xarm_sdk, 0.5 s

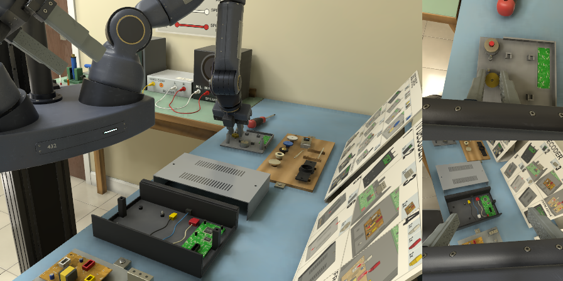R 416 -130 363, 24 70 -67, 95 -3 31, 110. L 195 510 32, -19 51 -84, 93 36 1, 22. Base. Camera 883 -364 454, -62 68 -38, 73 69 4
right.set_servo_cartesian([415.6, -130.1, 363.5, 155.5, -42.6, 105.2])
right.set_gripper_position(850)
left.set_servo_cartesian([195.2, 509.5, 31.5, 179.6, -32.8, 111.2])
left.set_gripper_position(170)
base.move(0.0, 0.0, 0.0)

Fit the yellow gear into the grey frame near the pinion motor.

right.set_servo_cartesian([415.5, -130.2, 363.1, 155.6, -42.6, 105.2])
left.set_servo_cartesian([194.7, 509.6, 23.0, 179.6, -32.7, 111.2])
left.set_gripper_position(0)
